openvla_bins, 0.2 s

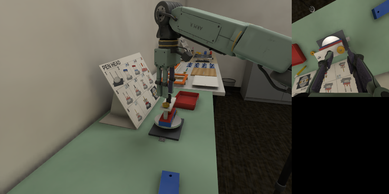R 75 -24 582, 2 92 38, -68 29 -67, 38. Camera 1186, -2 -92 -38

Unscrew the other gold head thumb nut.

128 136 132 128 128 128 81
